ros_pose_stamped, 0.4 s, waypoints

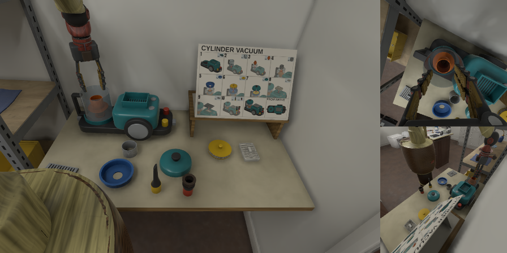R 731 -5 214, 0 1 -100, 35 -94 -1, 59. Camera -117 -231 703, 73 -18 -65, -18 -98 8
pose: {position: {x: 0.7312, y: -0.0050, z: 0.2142}, orientation: {x: -0.984, y: -0.180, z: -0.001, w: 0.004}}
gripper: {position: 0.0592}

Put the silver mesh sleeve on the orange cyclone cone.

pose: {position: {x: 0.6724, y: -0.0437, z: 0.2406}, orientation: {x: -0.987, y: -0.161, z: 0.003, w: 0.005}}
gripper: {position: 0.0698}
